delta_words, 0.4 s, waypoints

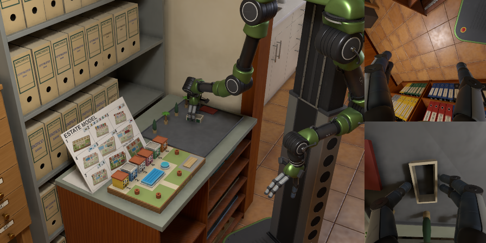R 76 1284 2177, 0 100 0, -37 0 -93, 58, tips 0 -38 146, 12 37 146, -12 37 147. L 402 1172 1372, -38 90 -22, 79 43 44, 126, tips 0 75 145, 12 -74 147, -12 -74 147. Base. Camera 2095, 0 52 85, 100 0 0

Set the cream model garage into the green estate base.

R down 1 tipaway 0 close 18t500512500i500488500m500488500 L right 0 B500500500
